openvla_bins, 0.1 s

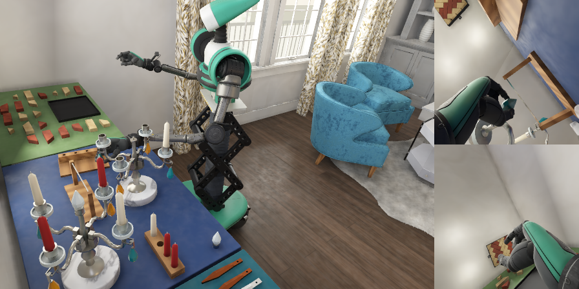R -546 -474 1712, -63 46 -63, -63 -77 8, 14, tips 15 26 124, 15 68 126, 6 43 74, -10 40 66, -22 39 59. L -476 65 1246, -16 53 -83, 98 15 -10, 9, tips 15 -30 124, 16 -64 125, 6 -44 63, -10 -43 56, -22 -41 51. Base. Camera 891, 9 -85 -52

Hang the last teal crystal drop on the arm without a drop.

128 128 128 128 128 128 39 128 128 128 128 128 128 128 128 128 128 128 128 128 128 128 127 130 129 128 128 128 0 128 128 128 128 128 128 128 128 128 128 128 128 128 128 128 128 128 128
